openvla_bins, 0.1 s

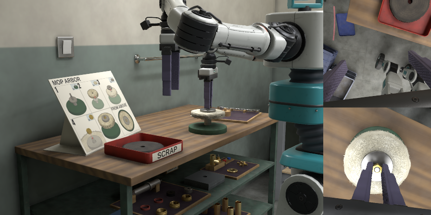R 205 -9 1756, 0 99 17, -39 16 -91, 18. L 30 -58 1225, 0 98 17, 21 -17 96, 128. Base. Camera 1227, -1 -99 -17

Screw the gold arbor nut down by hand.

128 128 128 128 168 135 0 128 128 128 128 128 128 255 128 128 128
